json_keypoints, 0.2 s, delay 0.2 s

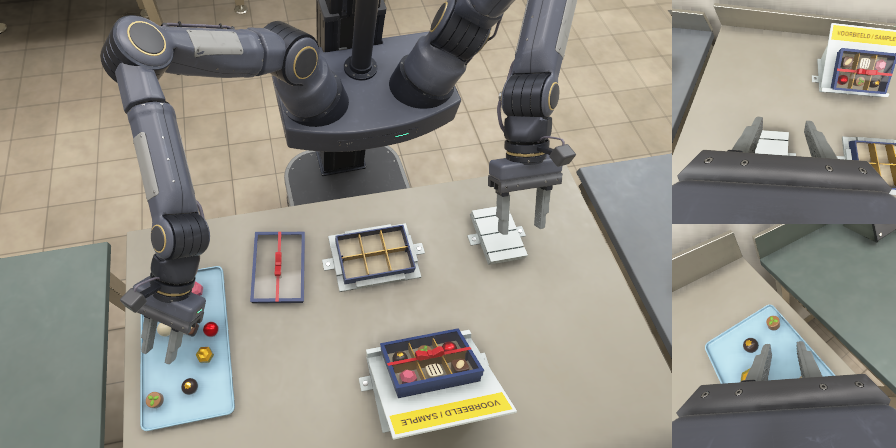R 620 -534 58, 58 -40 -71, -57 -82 0, 36. L 560 135 147, 67 -3 -74, -4 -100 0, 60. Camera 827 -290 851, -43 12 -89, 22 97 3
{"right": {"points": [550.7, -485.4, 143.2, 635.8, -511.2, 58.0, 603.9, -556.7, 58.0]}, "left": {"points": [479.6, 138.6, 236.2, 558.1, 95.2, 147.1, 561.3, 174.7, 146.7]}}

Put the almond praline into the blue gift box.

{"right": {"points": [549.0, -484.9, 133.5, 634.8, -509.4, 48.5, 603.5, -555.4, 48.5]}, "left": {"points": [479.5, 138.7, 236.1, 558.1, 95.1, 147.1, 561.3, 174.7, 146.7]}}
